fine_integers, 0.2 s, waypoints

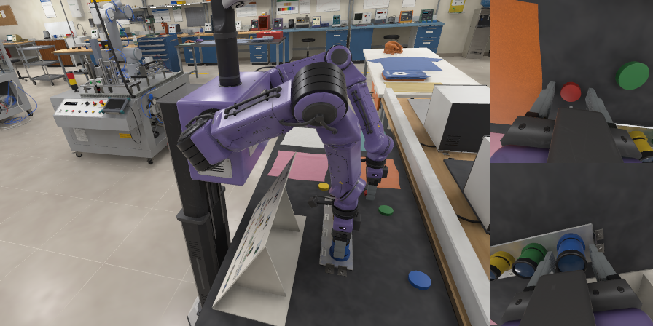R 401 -119 848, 0 0 -100, -1 -100 0, 67. L 503 227 814, 0 0 -100, -1 -100 0, 61. Base. Camera 369 -780 1502, -31 81 -50, 95 31 -7
40102,-11887,84793,-31410,156,27,6703,50324,22668,81376,-31415,127,15,6146,0,0,0

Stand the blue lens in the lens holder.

40023,-11883,84767,-31416,160,19,6823,50326,22679,81362,-31421,128,-1,5546,-20,0,5
